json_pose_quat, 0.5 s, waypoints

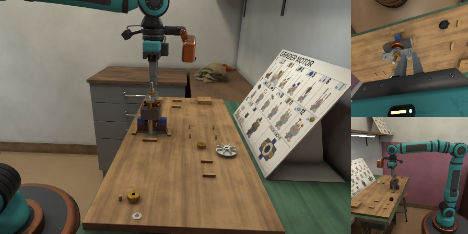R 559 220 178, 0 0 -100, -21 98 0, 16. Camera 807 -484 357, -22 90 -38, 97 25 2
{"arm": {"position": [0.559, 0.220, 0.178], "rotation": [0.002, 0.105, -0.995, 0.000], "gripper": 0.016}}

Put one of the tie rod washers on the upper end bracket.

{"arm": {"position": [0.560, 0.220, 0.162], "rotation": [0.003, 0.100, -0.995, 0.000], "gripper": 0.011}}
